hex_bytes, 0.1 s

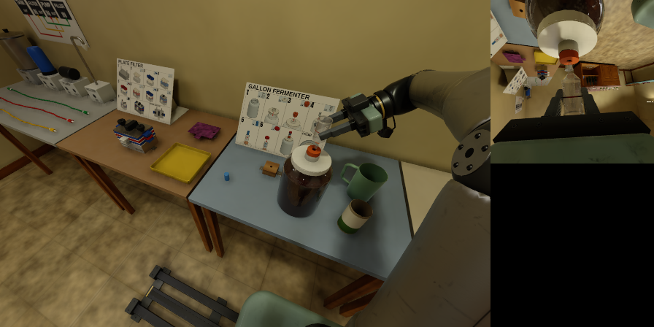R 203 304 416, -86 50 -1, 1 -1 -100, 35. Base. Camera 649, 0 72 69, 100 0 0

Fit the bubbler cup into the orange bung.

83D805821800800800FFC800800800
